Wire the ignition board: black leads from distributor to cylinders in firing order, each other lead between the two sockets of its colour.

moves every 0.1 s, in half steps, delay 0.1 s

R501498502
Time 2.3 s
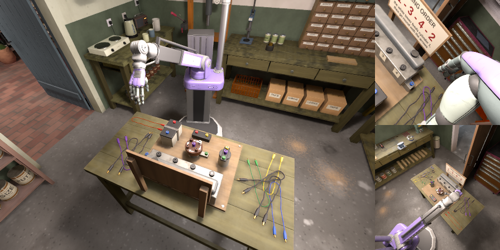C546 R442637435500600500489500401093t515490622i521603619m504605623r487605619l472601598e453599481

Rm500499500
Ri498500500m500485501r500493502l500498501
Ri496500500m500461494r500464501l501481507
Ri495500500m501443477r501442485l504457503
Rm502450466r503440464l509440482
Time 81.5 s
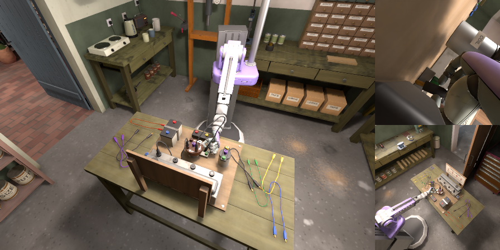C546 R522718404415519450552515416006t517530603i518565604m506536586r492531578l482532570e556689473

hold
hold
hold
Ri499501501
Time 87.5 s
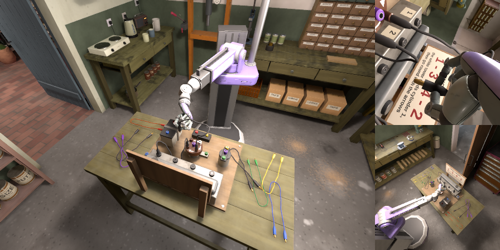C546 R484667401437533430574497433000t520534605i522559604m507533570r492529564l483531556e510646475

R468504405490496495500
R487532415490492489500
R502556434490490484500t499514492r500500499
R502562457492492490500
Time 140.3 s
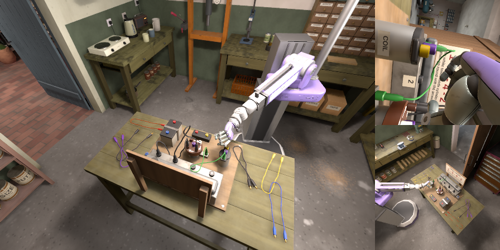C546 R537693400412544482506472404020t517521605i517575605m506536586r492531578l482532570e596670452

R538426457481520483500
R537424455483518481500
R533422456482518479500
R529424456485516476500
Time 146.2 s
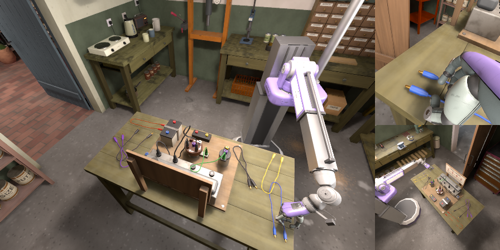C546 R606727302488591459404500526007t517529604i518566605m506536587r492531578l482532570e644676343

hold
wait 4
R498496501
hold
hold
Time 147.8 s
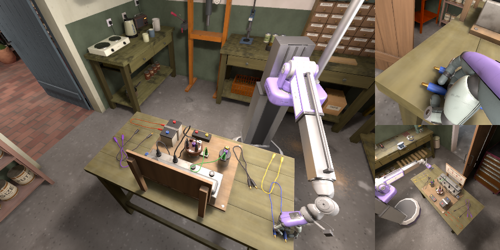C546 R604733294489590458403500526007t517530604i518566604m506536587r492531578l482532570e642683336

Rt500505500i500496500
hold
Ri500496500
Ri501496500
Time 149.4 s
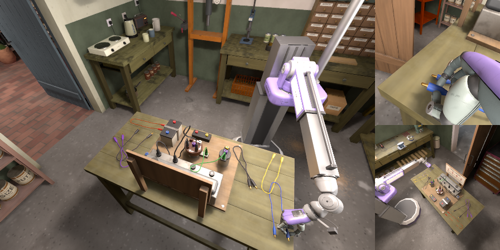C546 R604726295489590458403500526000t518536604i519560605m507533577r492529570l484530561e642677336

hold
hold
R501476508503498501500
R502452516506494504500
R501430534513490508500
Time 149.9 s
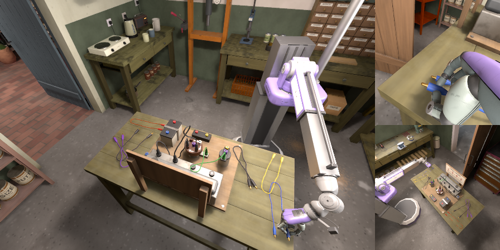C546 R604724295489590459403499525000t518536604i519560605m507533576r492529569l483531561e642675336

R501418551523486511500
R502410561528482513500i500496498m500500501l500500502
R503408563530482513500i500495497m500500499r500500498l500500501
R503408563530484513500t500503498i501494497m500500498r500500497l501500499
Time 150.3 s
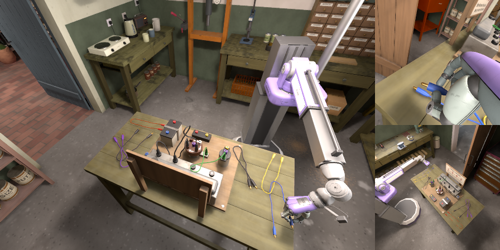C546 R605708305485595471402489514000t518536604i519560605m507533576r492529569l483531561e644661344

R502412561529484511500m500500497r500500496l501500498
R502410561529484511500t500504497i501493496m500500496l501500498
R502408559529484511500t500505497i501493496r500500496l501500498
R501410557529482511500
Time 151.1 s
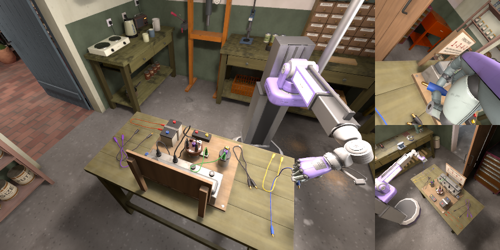C546 R606668331472596508406474480000t518536604i519559604m507533570r492529564l483531557e650629362

R501402551527482512500
R500402549527482512500
R501404546527482512500
R501402546526482514500
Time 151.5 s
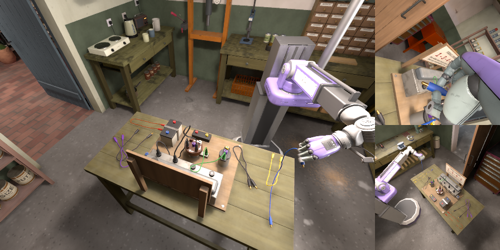C546 R606644344460589523413472459000t518536604i519559604m507533570r492529564l483531557e653610372

R501402544526482514500
R500402547526482514500
R500404547526482514500
R499404551526484514500
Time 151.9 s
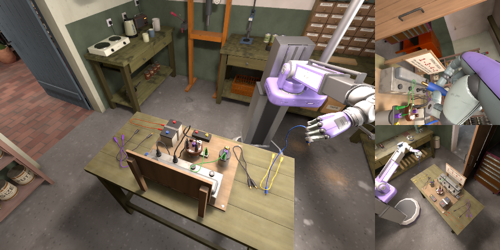C546 R606625353450580532422473444000t518536604i519559604m507533570r492529564l483531557e655599379

R497406552526484514500
R496408554524484515500
R495410557522484515500
R492412562521486518500
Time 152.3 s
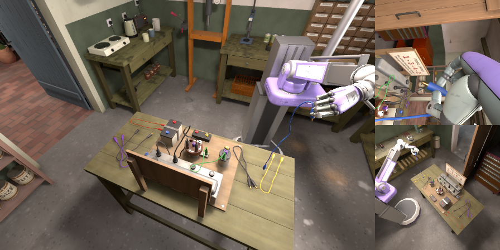C546 R605604364437567539432478430000t518536604i519559604m507533570r492529564l483531557e657585389

R489416565521486518500
R488418568521484516500
R485420571522484514500
R480430575523484511500
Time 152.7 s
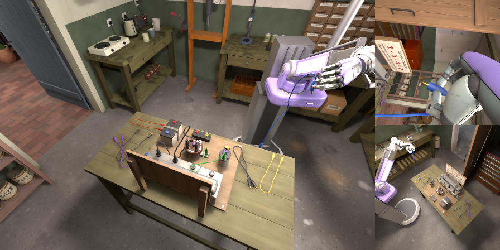C546 R603585378425553540444482419000t518536604i519559604m507533570r492529564l483531557e658575403

R476438576524482508500
R477452567521482505500
R482466551514486504500
R490484525507494502500
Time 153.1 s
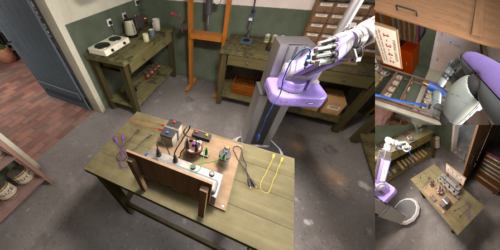C546 R598571393417542537457493410000t518536604i519559604m507533570r492529564l483531557e655566419

hold
R498500501t499502499i501495497
Rt499501499i501496498m500500502r500501499l500500502
Rm500500504r500501501l500500503
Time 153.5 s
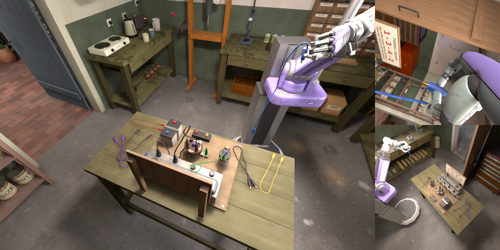C546 R597569396415540535460496409000t518536604i519559604m507533570r492529564l483531557e654565422

Rm500500504r500501502l501500504
R500502500m500500504
R498502501
Rr499500501l501500502
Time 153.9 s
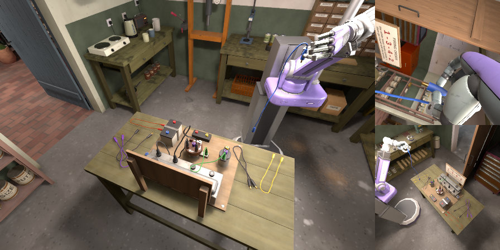C546 R597570396416540536459495409000t518536604i519559604m507533574r492530567l483531560e654565422

R498500501
hold
hold
hold
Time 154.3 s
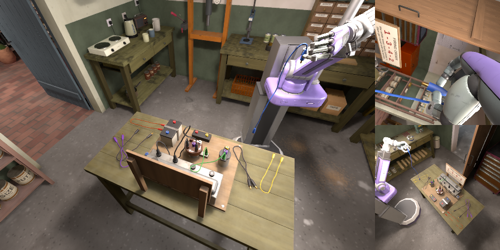C546 R597570396416540536459495409000t518536604i519559604m507533576r492530569l483530561e653565422

hold
hold
hold
hold
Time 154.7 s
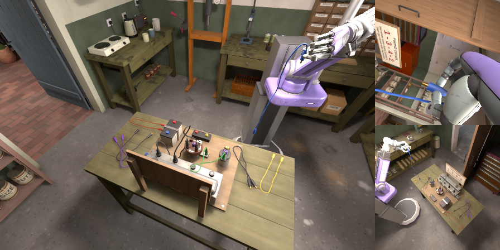C546 R597570396416540536459495409000t518536604i519559604m507533576r492530569l483530561e653565422

hold
hold
hold
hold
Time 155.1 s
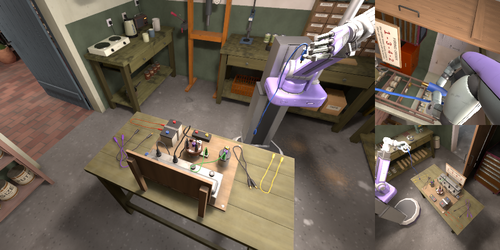C546 R597570396416540536459495409000t518536604i519559604m507533576r492530569l483530561e653565422

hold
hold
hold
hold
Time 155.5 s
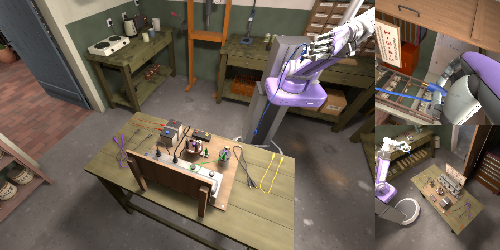C546 R597570396416540536459495409000t518536604i519559604m507533576r492530569l483530561e653565422

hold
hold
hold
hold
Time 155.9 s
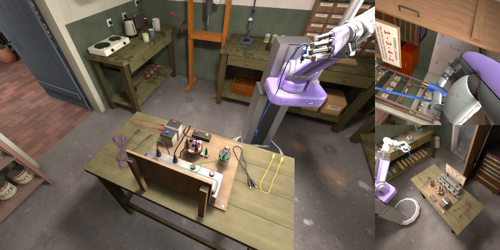C546 R597570396416540536459495409000t518536604i519559604m507533576r492530569l483530561e653565422

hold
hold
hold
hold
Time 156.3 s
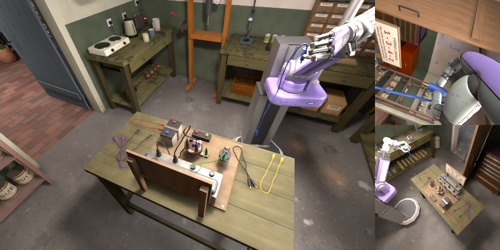C546 R597570396416540536459495409000t518536604i519559604m507533576r492530569l483530561e653565422

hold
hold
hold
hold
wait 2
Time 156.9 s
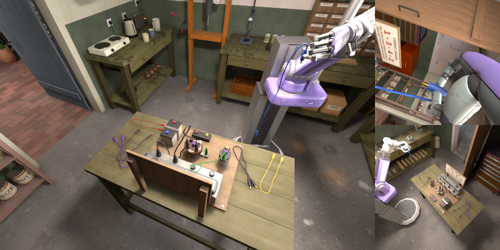C546 R597570396416540536459495409000t518536604i519559604m507533576r492530569l483530561e653565422

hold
B499497500
B497491500
B494485500
B493480500
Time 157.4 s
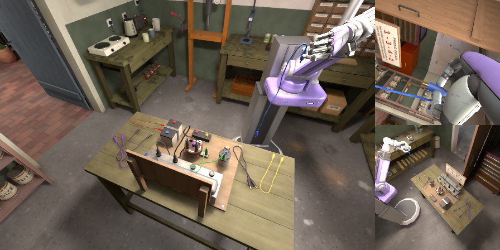C546 R596570397415540536459495409000t518536604i519559604m507533576r492530569l483530561e652565423

B491475500
B489471500
B487466499
B486461499
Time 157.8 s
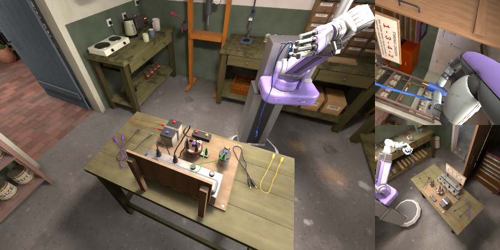C546 R585570402416540536459496409000t518536604i519559604m507533576r492530569l483530561e642565428

B484456500
B483452500
B481449500
B480446499
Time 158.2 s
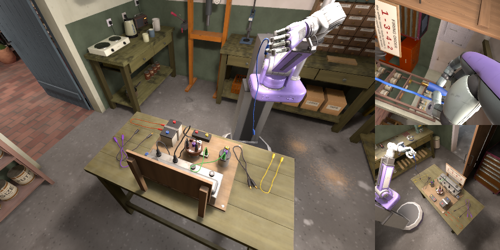C546 R567570411416540536459495409000t518536604i519559604m507533576r492530569l483530561e623565437

B479442499
B478440500
Rt500501499m500501501 B477438500
B476436499
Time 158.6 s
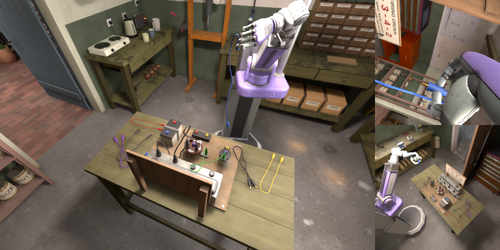C546 R543570424416540536459495409000t518536604i519559604m507533576r492530569l483530561e600565449

B476435499
B476434500
B476434500
B475433499
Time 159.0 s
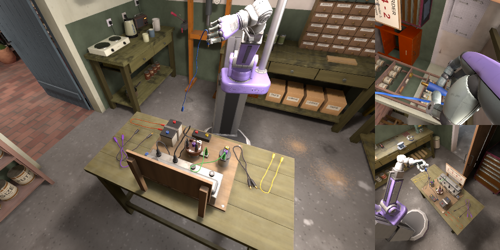C546 R515570438416540536459495409000t518536604i519559604m507533577r492530569l483530561e572565463

B476434499
B476434500
B476435500
B477437499
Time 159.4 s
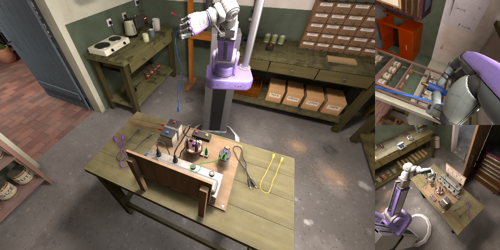C546 R488570452416540536459495409000t518536604i519559604m507534577r492530569l483530561e544565478

B478439499
B479441500
B480445500
B481448499
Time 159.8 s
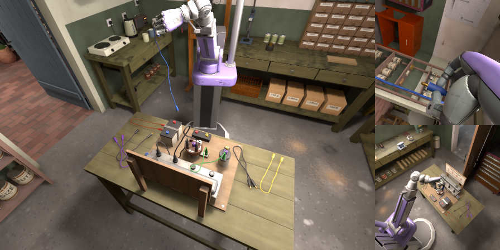C546 R461570466416540536459495409000t518536604i519559604m507534577r492530569l483530561e518565491

B482452499
B484456500
B486461500
B487465500
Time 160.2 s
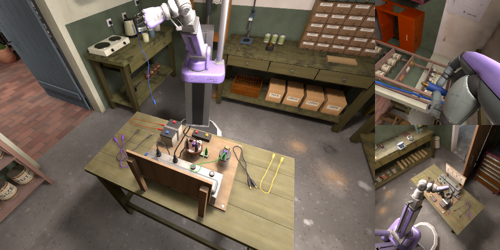C546 R440570476416540536458495409000t518536604i519559604m507534577r492530569l483530561e498565501

B488469500
B490474500
B493480500
B495485500
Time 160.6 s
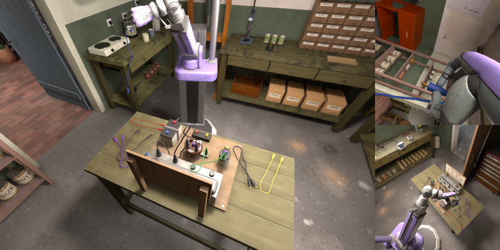C546 R427570483416540536458495409000t518536604i519559604m507534577r492530569l483530561e485565508

B496490500
hold
hold
hold
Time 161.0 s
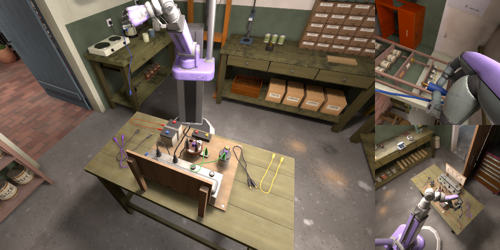C546 R423570486416540536458495409000t518536604i519559604m507534577r492530569l483530561e480565511

hold
hold
hold
hold
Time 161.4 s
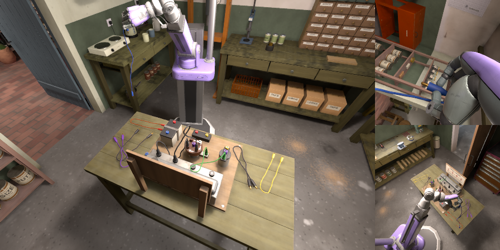C546 R424570485416540536458495409000t518536604i519559604m507534577r492530569l483530561e480565510

hold
hold
hold
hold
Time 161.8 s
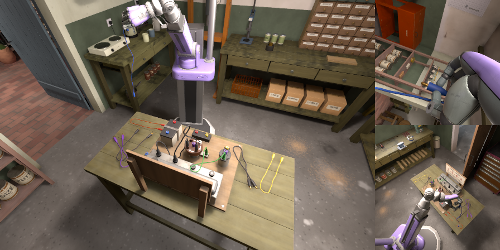C546 R424570485416540536458495409000t518536604i519559604m507534577r492530569l483530561e480565510

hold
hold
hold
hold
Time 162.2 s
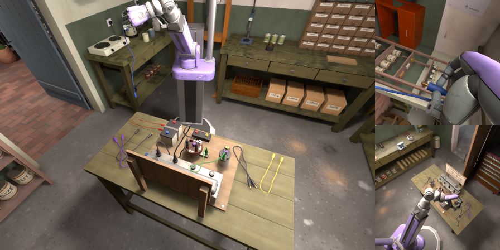C546 R424570485416540536458495409000t518536604i519559604m507534577r492530569l483530561e480565510

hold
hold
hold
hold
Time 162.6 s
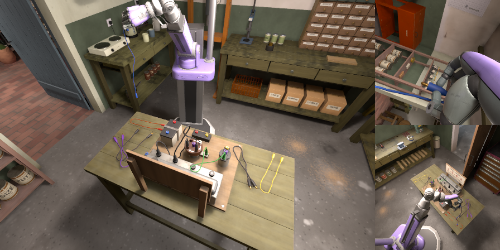C546 R424570485416540536458495409000t518536604i519559604m507534577r492530569l483530561e480565510

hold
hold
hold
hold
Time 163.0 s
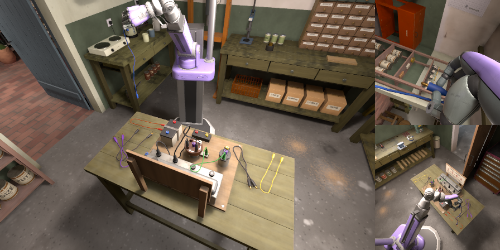C546 R424570485416540536458495409000t518536604i519559604m507534577r492530569l483530561e480565510

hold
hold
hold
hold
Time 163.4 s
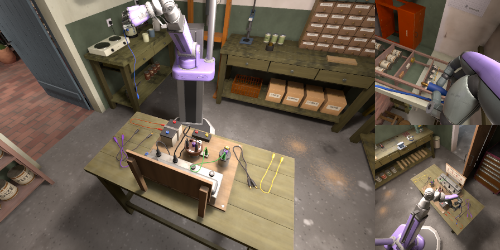C546 R424570485416540536458495409000t518536604i519559604m507534577r492530569l483530561e480565510

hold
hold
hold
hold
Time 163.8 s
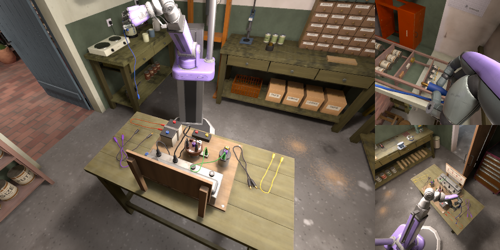C546 R424570485416540536458495409000t518536604i519559604m507534577r492530569l483530561e480565510

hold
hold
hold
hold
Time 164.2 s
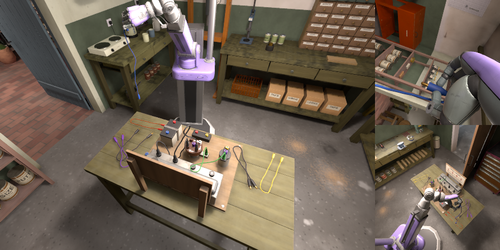C546 R424570485416540536458495409000t518536604i519559604m507534577r492530569l483530561e480565510

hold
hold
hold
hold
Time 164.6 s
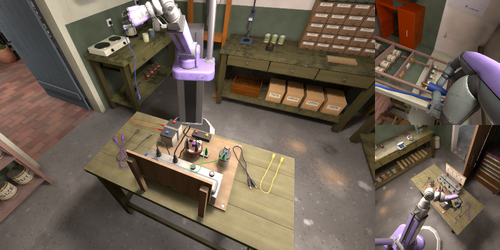C546 R424570485416540536458495409000t518536604i519559604m507534577r492530569l483530561e480565510

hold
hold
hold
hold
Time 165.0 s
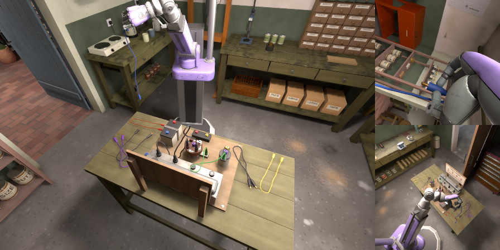C546 R424570485416540536458495409000t518536604i519559604m507534577r492530569l483530561e480565510

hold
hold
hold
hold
